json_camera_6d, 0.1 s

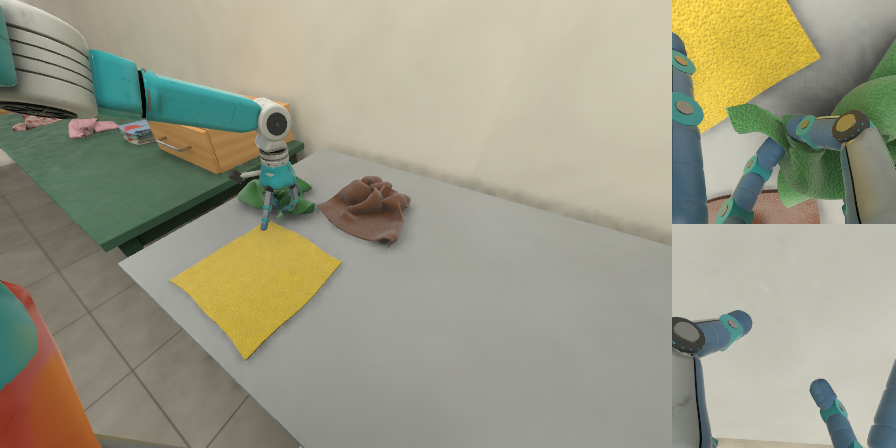R 381 80 133, 0 77 64, -29 -61 73, 60, tips 0 -37 124, 96 0 109, 0 36 123, -92 0 112. L -134 -41 605, -1 76 64, -93 -25 28, 6, tips 0 12 121, 81 0 120, 0 -7 119, -76 0 121. Base. Head 34 40. Camera 406, 0 -76 -65
{"right": {"position": [0.381, 0.080, 0.133], "rotation": [-0.957, 0.190, -0.221, -0.291, -0.615, 0.733], "gripper": 0.060, "thumb": [0.000, -0.037, 0.124], "index": [0.096, 0.000, 0.109], "middle": [0.000, 0.036, 0.123], "ring": [-0.092, 0.000, 0.112]}, "left": {"position": [-0.134, -0.041, 0.605], "rotation": [-0.378, 0.593, -0.711, -0.926, -0.253, 0.281], "gripper": 0.006, "thumb": [0.000, 0.012, 0.121], "index": [0.081, 0.000, 0.120], "middle": [0.000, -0.007, 0.119], "ring": [-0.076, 0.000, 0.121]}, "base": [0.000, 0.000, 0.000], "head": [0.602, 0.701]}

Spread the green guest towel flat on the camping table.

{"right": {"position": [0.381, 0.080, 0.133], "rotation": [-0.957, 0.190, -0.221, -0.291, -0.614, 0.733], "gripper": 0.059, "thumb": [0.000, -0.037, 0.124], "index": [0.096, 0.000, 0.108], "middle": [0.000, 0.036, 0.123], "ring": [-0.096, 0.000, 0.108]}, "left": {"position": [-0.135, -0.059, 0.595], "rotation": [-0.378, 0.593, -0.711, -0.926, -0.252, 0.281], "gripper": 0.000, "thumb": [0.000, -0.008, 0.107], "index": [0.084, 0.000, 0.117], "middle": [0.000, 0.016, 0.100], "ring": [-0.076, 0.000, 0.121]}, "base": [0.000, 0.000, 0.000], "head": [0.602, 0.703]}
